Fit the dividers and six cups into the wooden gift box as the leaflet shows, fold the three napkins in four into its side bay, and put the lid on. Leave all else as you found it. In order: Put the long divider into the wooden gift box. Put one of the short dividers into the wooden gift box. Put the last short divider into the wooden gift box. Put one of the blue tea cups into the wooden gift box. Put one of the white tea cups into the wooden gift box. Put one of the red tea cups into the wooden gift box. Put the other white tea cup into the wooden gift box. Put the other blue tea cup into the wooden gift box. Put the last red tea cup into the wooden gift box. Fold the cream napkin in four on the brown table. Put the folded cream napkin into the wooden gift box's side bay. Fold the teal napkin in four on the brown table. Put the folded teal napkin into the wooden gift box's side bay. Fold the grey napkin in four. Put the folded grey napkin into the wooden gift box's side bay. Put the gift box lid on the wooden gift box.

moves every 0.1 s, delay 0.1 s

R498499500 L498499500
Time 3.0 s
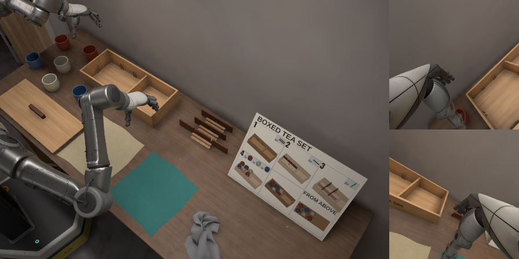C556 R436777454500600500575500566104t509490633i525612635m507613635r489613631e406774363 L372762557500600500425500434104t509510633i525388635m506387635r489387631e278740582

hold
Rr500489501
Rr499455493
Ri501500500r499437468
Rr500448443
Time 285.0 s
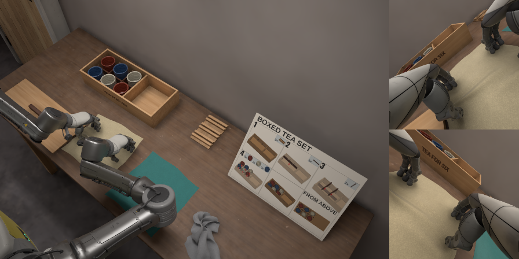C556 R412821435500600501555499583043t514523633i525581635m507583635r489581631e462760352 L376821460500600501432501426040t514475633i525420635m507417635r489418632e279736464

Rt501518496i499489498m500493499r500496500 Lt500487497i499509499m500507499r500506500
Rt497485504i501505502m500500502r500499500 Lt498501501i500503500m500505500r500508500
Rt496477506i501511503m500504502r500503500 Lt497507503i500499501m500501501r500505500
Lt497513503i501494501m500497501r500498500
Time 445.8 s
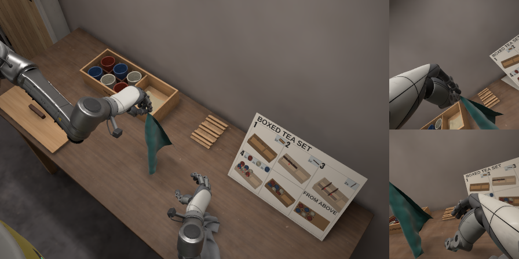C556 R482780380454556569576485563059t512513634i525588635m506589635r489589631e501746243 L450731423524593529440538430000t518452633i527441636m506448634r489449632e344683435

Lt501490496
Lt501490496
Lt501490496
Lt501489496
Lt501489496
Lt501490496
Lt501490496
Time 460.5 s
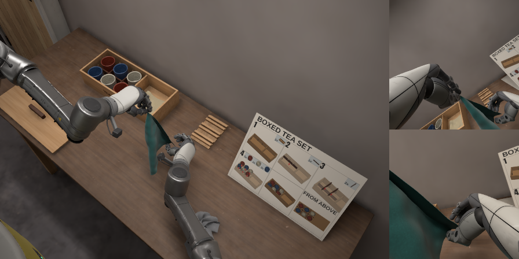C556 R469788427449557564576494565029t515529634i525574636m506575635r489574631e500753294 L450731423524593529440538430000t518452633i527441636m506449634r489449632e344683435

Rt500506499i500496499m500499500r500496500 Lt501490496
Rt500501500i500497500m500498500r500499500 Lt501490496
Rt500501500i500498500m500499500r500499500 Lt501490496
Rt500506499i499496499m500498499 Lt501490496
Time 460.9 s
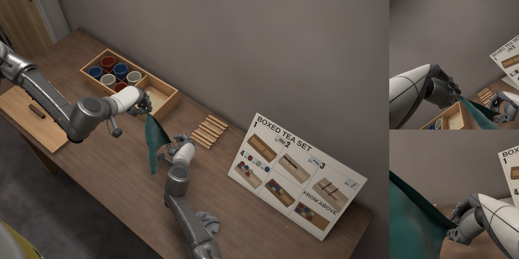C556 R469788427449557564576494565023t516532634i525570635m506572635r489571631e500753294 L450731423524593529440538430000t518452633i527441636m506449634r489449632e344683435

Rt500501500i500498500m500498500r500498500 Lt501489496
Rt500499500i500500501r500498500 Lt501489496
Rt500501500i500499500r500498500 Lt501490496
Rt500498501i500499500r500499500 Lt501490496
Lt501490496
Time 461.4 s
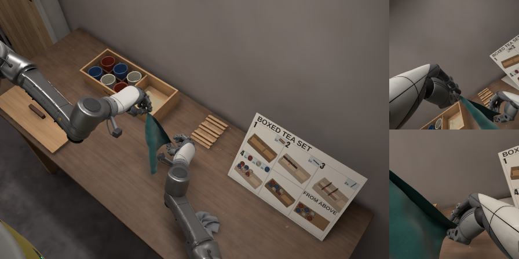C556 R469788427449557564576494565019t516533634i525567635m506570635r489568631e500753294 L450731423524593529440538430000t518452633i527441636m506449634r489449632e344683435

Rt500503499i500496499m500498499 Lt501490496
Rt500501500i500499500m500499500 Lt501490496
Rt501504500i500498500m500497500r500497500 Lt501490496
Rm500496501 Lt501490496
Rt500501500i500499500m501500500 Lt501489496
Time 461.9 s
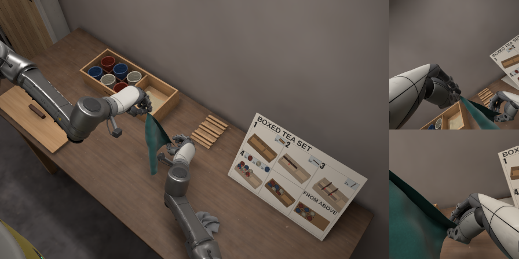C556 R469788427449557564576494565013t516536634i525565635m506567635r489566631e500753294 L450731423524593529440538430000t518452633i527441636m506449634r489449632e344683435

Rt500506498i500496499m500499499 Lt501489496
Rt499500500i501500500m500499500 Lt501490496
Rt500504499i500498500m500497500r500497500 Lt501490496
Rt500498501m500499501r500498500 Lt501490496
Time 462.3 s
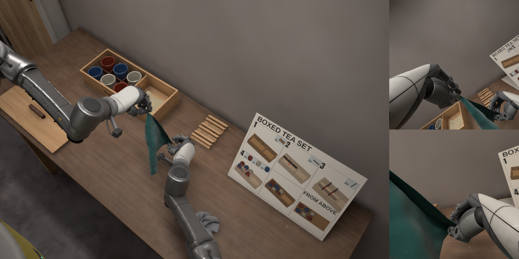C556 R469788427449557564576494565009t517539634i525563635m506565635r489564631e500753294 L450731423524593529440538430000t518452633i527441636m506449634r489449632e344683435

Rt500501501i500498500m500497500r500498500 Lt501490496
Rt500502500i500499500m500499500 Lt501490496
Rt500499500i500501500 Lt501490496
Rt500501500i499500500m500499500 Lt501490496
Rt500506498i499497499m500498499r500495500 Lt501489496
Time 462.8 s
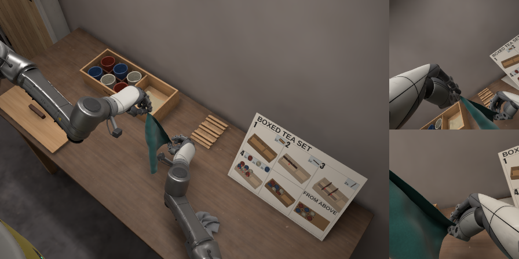C556 R469788427449557564576494565008t517539634i525562635m506563635r489562631e500753294 L450731423524593529440538430000t518452633i527441636m506449634r489449632e344683435

Rt500501500i500498500m500498500r500498500 Lt501489496
Rt500503500i501497500m500495500r500495500 Lt501490496
Ri501497501r500495500 Lt501490496
Rt500502501i500496501m500495500 Lt501490496
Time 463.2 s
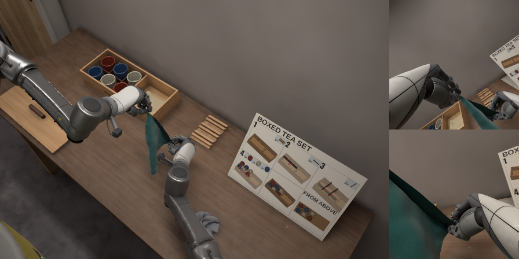C556 R469788427449557564576494565000t517543634i525559635m506558635r489557631e500753294 L450731423524593529440538430000t518452633i527441636m506449634r489449632e344683435

Rt500503501i500495500m500495500r500495500 Lt501490496
Rt501504500i500493499m500495500r500496500 Lt501490496
Rt501506500m500494500 Lt501490496
Rt501506499i499496499m500498499 Lt501490496
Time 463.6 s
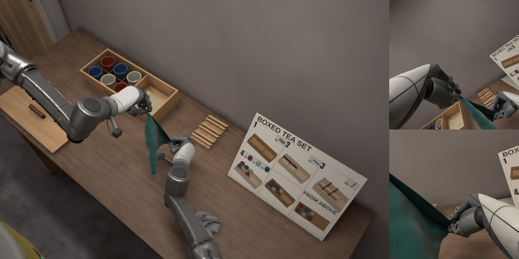C556 R469788427449557564576494565000t517542636i526555636m507555637r489551631e500753294 L450731423524593529440538430000t518452633i527441636m506449634r489449632e344683435

Rt502513496i497493498m500496498 Lt501489496
Rt502519493i497490496m499493496 Lt501489496
Rt502520493i497489496 Lt501490496
Rt502520493i497489496 Lt501490496
Rt502520493 Lt501490496
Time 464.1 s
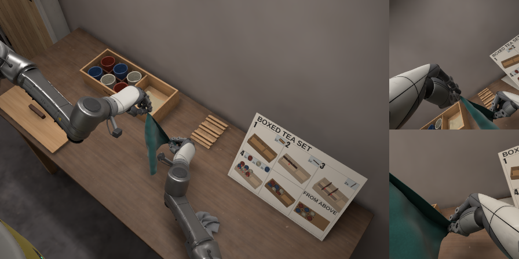C556 R469788427449557564576494565000t517544636i526555636m506555636r489551631e500753294 L450731423524593529440538430000t518452633i527441636m506449634r489449632e344683435

Rt502520493 Lt501490496
Rt502520493 Lt501490496
Rt502520493 Lt501490496
Rt502520493 Lt501489496
Rt502520493 Lt501489496
Rt502520493 Lt501490496
Rt502520493 Lt501490496
Rt502520493 Lt501490496
Rt502520493 Lt501490496
Rt502520493 Lt501490496
Rt502520493 Lt501490496
Rt502520493 Lt501490496
Rt502520493 Lt501489496
Rt502520493 Lt501489496
Rt502520493 Lt501490496
Rt502520493 Lt501490496
Rt502520493 Lt501490496
Rt502520493 Lt501490496
Rt502520493 Lt501490496
Rt502520493 Lt501490496
Rt502520493 Lt501490496
Rt502520493 Lt501489496
Rt502520493 Lt501489496
Rt502520493 Lt501490496
Rt502520493 Lt501490496
Rt502520493 Lt501490496
Rt502520493 Lt501490496
Rt502520493 Lt501490496
Rt502520493 Lt501490496
Rt502520493 Lt501490496
Rt502520493 Lt501489496
Rt502520493 Lt501489496
Rt502520493 Lt501490496
Rt502520493 Lt501490496
Rt502520493 Lt501490496
Rt502520493 Lt501490496
Rt502520493 Lt501490496
Rt502520493 Lt501490496
Rt502520493 Lt501490496
Rt502520493 Lt501489496
Rt502520493 Lt501489496
Rt502520493 Lt501490496
Rt502520493 Lt501490496
Rt502520493 Lt501490496
Rt502520493 Lt501490496
Rt502520493 Lt501490496
Rt502520493 Lt501490496
Rt502520493 Lt501490496
Rt502520493 Lt501489496
Rt502520493 Lt501489496
Rt502520493 Lt501490496
Rt502520493 Lt501490496
Rt502520493 Lt501490496
Rt502520493 Lt501490496
Rt502520493 Lt501490496
Rt502520493 Lt501490496
Rt502520493 Lt501490496
Rt502520493 Lt501490496
Rt502520493 Lt501489496
Rt502520493 Lt501489496
Rt502520493 Lt501490496
Rt502520493 Lt501490496
Rt502520493 Lt501490496
Rt502520493 Lt501490496
Rt502520493 Lt501490496
Rt502520493 Lt501490496
Rt502520493 Lt501490496
Rt502520493 Lt501489496
Rt502520493 Lt501489496
Rt502520493 Lt501490496
Rt502520493 Lt501490496
Rt502520493 Lt501490496
Rt502520493 Lt501490496
Rt502520493 Lt501490496
Rt502520493 Lt501490496
Rt502520493 Lt501490496
R500498498t502520493 Lt501490496
R501496495499500499500t502520493 L497499498499500500500t501489496
R502494492498500497500t502520493 L496499498t501489496
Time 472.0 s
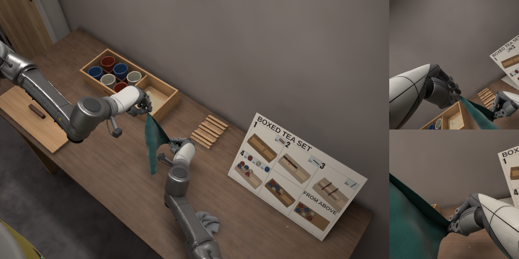C556 R469787426449558564576494565000t517544636i525554636m506554636r489551631e501752293 L450731423524593528440537429000t518452633i527441636m506449634r489449632e344683435

R502493490497499497500t502520493 L495499498499500501500t501490496
R502492489496499497500t502520493 L495499497499500501500t501490496
R503491488496499496500t502520493 L495499497499500501500t501490496
R504490486496500495500t502520493e506474495 L494499497499500501500t501490496
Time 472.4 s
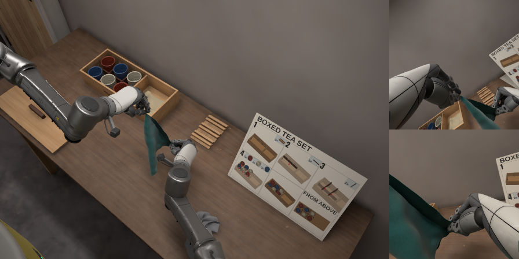C556 R471785421452563561575494566000t517544636i525554636m506554636r489551631e503744291 L448731422523594527439535429000t518452633i527441636m506449634r489449632e343683435

R503488486496500495500t502519493e505473497 L494500497498500501500t501490496
R502488485495499495500t502519493e505471494 L493500497498500502500t501490496
R502488484494499495500t502520493e504469495 L493500497498500502500t501489496
R503488484494499495500t502519493 L492500496498500501500t501489496
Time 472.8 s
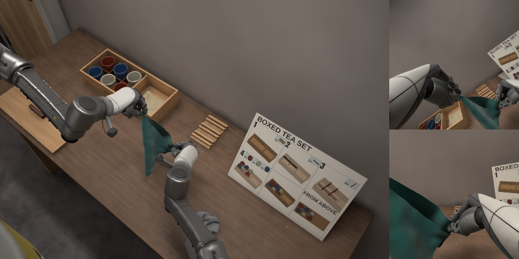C556 R472780415456571556574493567000t517544636i525554636m506554636r489551631e506732288 L446731421521595524438532428000t518452633i527441636m506449634r489449632e341682435

R504488483494499494500t502519493 L492500496498500501500t501490496
R504488482494499494500t502519493 L492501496498500502500t501490496
R503488482494499494500t502519493 L492502496498500502500t501490496
R503488481493499494500t502519493 L492502496498500502500t501489496
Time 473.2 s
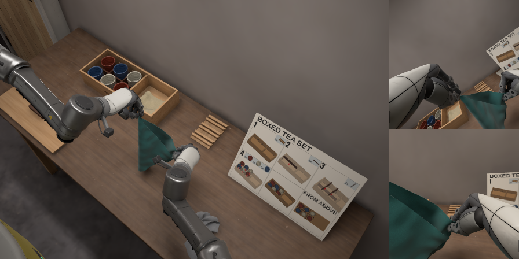C556 R475776407462578549573492568000t517544636i525554636m506554636r489551631e506720284 L442732419519596522438528427000t518452633i527441636m506449634r489449632e339682435

R502486481493499493500t502519493 L491502496498500502500t501489496
R501486482493499493500t502519493 L491503496498500502500t501490496e497497499
R500486482493499493500t502519493 L491504496497500502500t501490496
R500485482493499493500t502519493e495469496 L491505496497500502500t501490496
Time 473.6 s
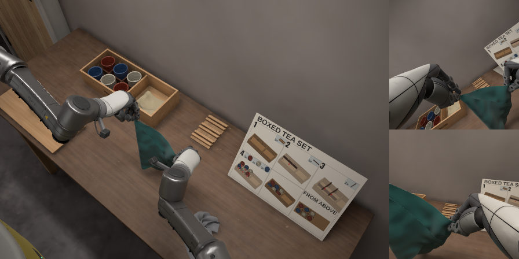C556 R476770399470586541571492570000t517544635i525554636m506554636r489551631e506708280 L439734418516597518437524426000t518452633i527441636m506449634r489449632e337681435

R499485482493499493500t502519493 L491505496498500502500t501490496
R498485483493499493500t502519493 L491506496498500502500t501490496
R497486484493499493500t502519493 L491507496497500502500t501490496
R496486485493499493500t502519493 L491508496497500502500t501490496
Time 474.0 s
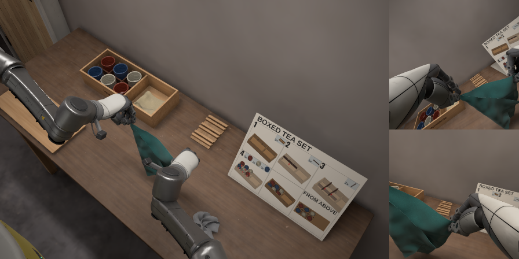C556 R476764390480593531569491572000t517544635i525554636m506554636r489551631e503697277 L435738416512598514436519425000t518452633i527441636m506449634r489449632e336681436

R495486486493499493500t502519493 L491508496498500502500t501490496
R494487486493499493500t502519493 L492508496498500502500t501490496
R494488487493499494500t502519493 L492509496498500502500t501490496
R494488488494499494500t502519493 L492509496498500502500t501490496
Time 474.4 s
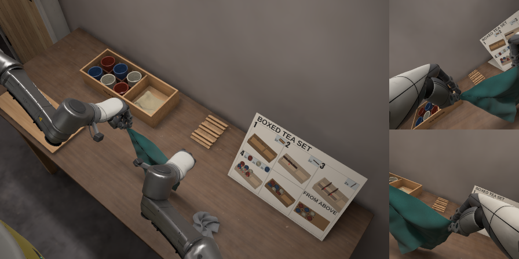C556 R475760384488597522568492573000t517544635i525555636m506554636r489551631e501689276 L432741414510599511436515425000t518452633i527441636m506449634r489449632e334683437

R493489489494499494500t502519493 L492510496498500502500t501490496
R493490490495499495500t502519493 L493510496498500502500t501490496
R492491491495499495500t502519493 L493509497t501490496
R493492491495500495500t502519493 L494509497498500501500t501490496
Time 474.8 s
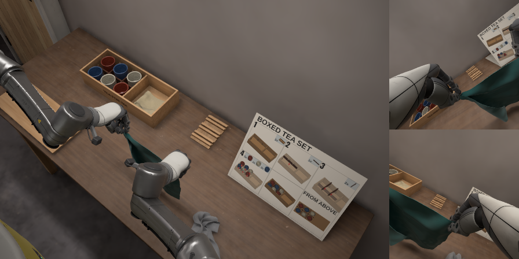C556 R472756380495599515566492575000t517544635i525555636m506554636r489551631e499683276 L429746413507599509435512425000t518452633i527441636m506449634r489449632e334685437

R493493492495500495500t502519493e493486507 L494509497498500501500t501490496
R494494493496499496500t502519493 L494508497499500501500t501490496
R493495494496499496500t502519493 L495508497499500501500t501490496
R494495494496500497500t502519493 L496507498499500501500t501490496
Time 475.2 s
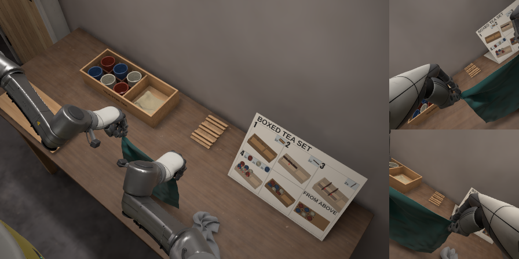C556 R470753376502600508565493576000t517544635i526555636m506554636r489551631e496678278 L427750412506600507435509424000t518452633i527441636m506449634r489449632e333687438

R495496495497500497500t502519493 L496506498499500501500t501490496
R495496497498500498500t502519493 L496505498499500501500t501489496
Rt502519493 Lt501489496
Rt502519493 Lt501490496
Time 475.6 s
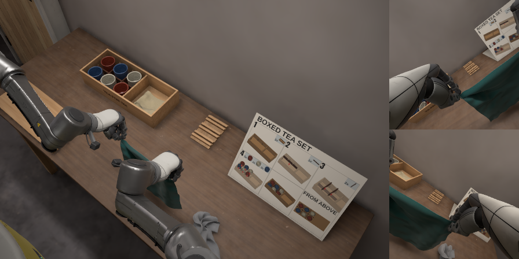C556 R469752375504600505565493576000t517544635i526555636m506554636r489551631e495676279 L426752411505600505435507424000t518452633i527441636m506449634r489449632e333688439

Rt502519493 Lt501490496
Rt502519493 Lt501490496
Rt502519493 Lt501490496
R499499499t502519493 Lt501490496
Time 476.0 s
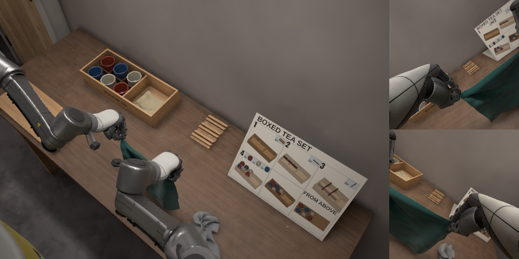C556 R469752375504600505565493576000t517544635i526555636m506554636r489551631e495676279 L426752411504600505435507424000t518452633i527441636m506449634r489449632e333688439

Rt502519493 Lt501490496
Rt502519493 Lt501490496
Rt502519493 Lt501490496
Rt502519493 Lt501490496
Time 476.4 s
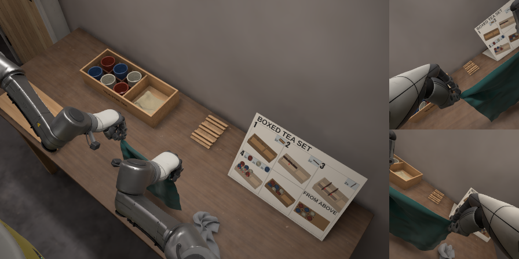C556 R469752375504600505565493576000t517544635i526555636m506554636r489551631e495676279 L426752411505600505435507424000t518452633i527441636m506449634r489449632e333688439

Rt502519493 Lt501490496
Rt502519493 Lt501490496
Rt502519493 Lt501490496
Rt502519493 Lt501490496
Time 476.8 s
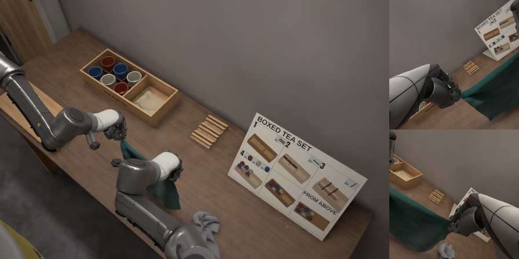C556 R469752375504600505565493576000t517544635i526555636m506554636r489551631e495676279 L426752411505600505435507424000t518452633i527441636m506449634r489449632e333688439

Rt502519493 Lt501490496
Rt502519493 Lt501490496
Rt502519493 Lt501490496
Rt502519493 Lt501490496
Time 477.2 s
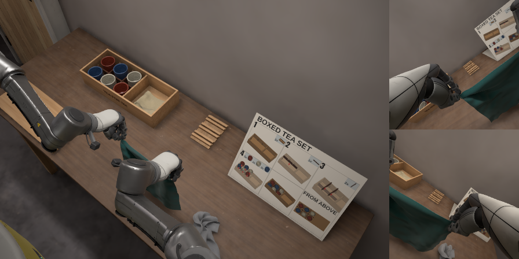C556 R469752375504600505565493576000t517544635i526555636m506554636r489551631e495676279 L426752411505600505435507424000t518452633i527441636m506449634r489449632e333688439

Rt502519493 Lt501490496
Rt502519493 Lt501490496
Rt502519493 Lt501489496
Rt502519493 Lt501489496
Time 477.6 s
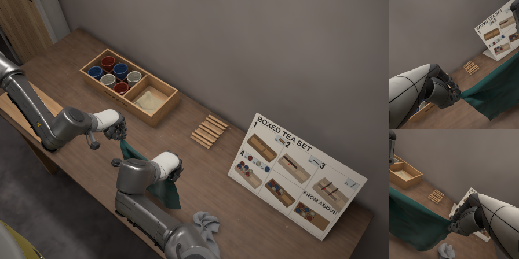C556 R469752375504600505565493576000t517544635i526555636m506554636r489551631e495676279 L426752411505600505435507424000t518452633i527441636m506449634r489449632e333688439

Rt502519493 Lt501490496
Rt502519493 Lt501490496
Rt502519493 Lt501490496
Rt502519493 Lt501490496
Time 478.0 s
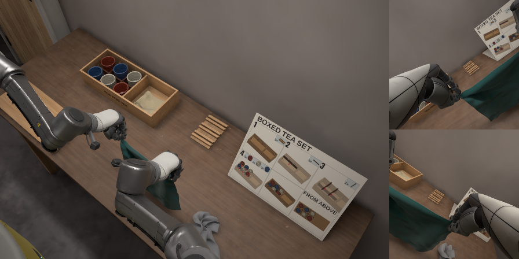C556 R469752375504600505565493576000t517544635i526555636m506554636r489551631e495676279 L426752411505600505435507424000t518452633i527441636m506449634r489449632e333688439

Rt502519493 Lt501490496
Rt502519493 Lt501490496
Rt502519493 Lt501490496
Rt502519493 Lt501490496
Rt502519493 Lt501490496
Rt502519493 Lt501490496
Rt502519493 Lt501490496
Rt502519493 Lt501490496
Rt502519493 Lt501490496
Rt502519493 Lt501490496
Rt502519493 Lt501490496
Rt502519493 Lt501490496
Rt502519493 Lt501489496
Rt502519493 Lt501489496
Rt502519493 Lt501490496
Rt502519493 Lt501490496
Rt502519493 Lt501490496
Rt502519493 Lt501490496
Rt502519493 Lt501490496
Rt502519493 Lt501490496
Rt502519493 Lt501490496
Rt502519493 Lt501490496
Rt502519493 Lt501490496
Rt502519493 Lt501490496
Rt502519493 Lt501490496
Rt502519493 Lt501490496
Rt502519493 Lt501490496
Rt502519493 Lt501490496
Rt502519493 Lt501490496
Rt502519493 Lt501490496
Rt502519493 Lt501490496
Rt502519493 Lt501489496
Rt502519493 Lt501489496
Rt502519493 Lt501490496
Rt502519493 Lt501490496
Rt502519493 Lt501490496
Rt502519493 Lt501490496
Rt502519493 Lt501490496
Rt502519493 Lt501490496
Rt502519493 Lt501490496
Rt502519493 Lt501490496
Rt502519493 Lt501490496
Rt502519493 Lt501490496
Rt502519493 Lt501490496
Rt502519493 Lt501490496
Rt502519493 Lt501490496
R499501499500499499500t502519493 L499501499t501490496
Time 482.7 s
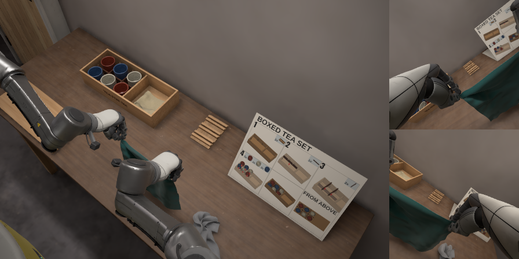C556 R469752375504600505565493576000t517544635i526555636m506554636r489551631e495676279 L426752411505600505435507424000t518452633i527441636m506449634r489449632e333688439

R499504499t502519493 L499505499t501490496e503501500
R499509500499500499500t502519493 L499509500t501490496
R499514500498500498500t502519493 L499513500t501490496
R500516501498500498500t502519493 L500516500t501490496
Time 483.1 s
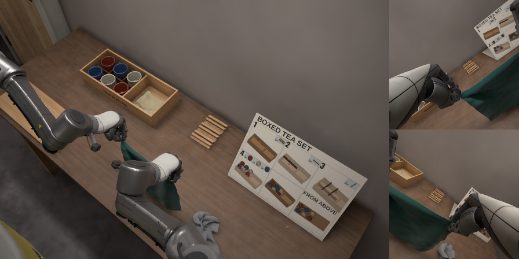C556 R469756375506600504564493576000t517544635i526555636m506554636r489551631e496678282 L426756412504600505435507424000t518452633i527441636m506449634r489449632e334690439

R501516502498500498500t502519493 L501517502t501490496
R503516504t502519493 L504515505t501489496
R506514507t502519493e501507512 L506513508t501489496
R508512510499500500500t502519493e501506512 L508512510499500500500t501490496
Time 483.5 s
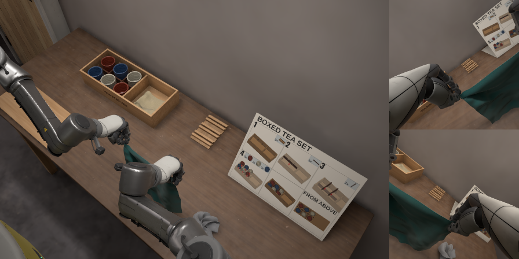C556 R471763377508600502564494577000t517544635i526555636m506554636r489551631e497681287 L428763414504600505435507424000t518452633i527441636m506449634r489449632e336695441

R509510512t502519493e501508512 L509511511499500501500t501490496
R510510512t502519493 L510510512t501490496
R510510512500500501500t502519493 L510510512t501490496
R510510512t502519493 L510510512499500500500t501490496
